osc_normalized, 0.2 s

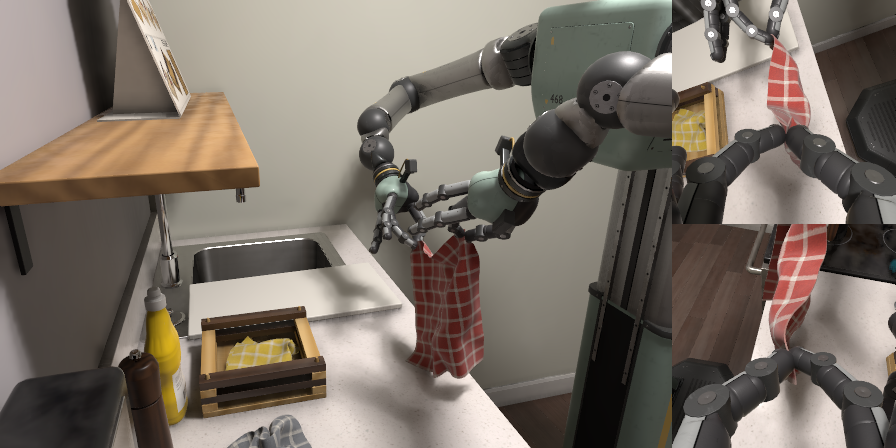R 414 -49 1124, -6 82 -56, 97 18 16, 0, tips 0 -1 143, 23 77 145, 0 10 149, -23 84 143. L 409 125 1202, 6 -71 -70, -91 26 -33, 0, tips 0 10 145, 23 -78 145, 0 -6 146, -23 -79 145. Base. Camera 774 753 1465, -23 -91 -33, -97 25 -1

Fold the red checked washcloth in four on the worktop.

[-0.060, -0.040, 0.035, -0.054, -0.039, -0.027, 0.99, 0.000, 0.000, 0.000, 0.000, 0.000, 0.000, 0.000, 0.000, 0.000, 0.000, 0.000, 0.000, -0.053, -0.002, -0.051, 0.004, 0.026, 0.069, 1.00, 0.000, 0.000, 0.000, 0.000, 0.000, 0.000, 0.000, 0.000, 0.000, 0.000, 0.000, 0.000, 0.000, 0.000, 0.000]
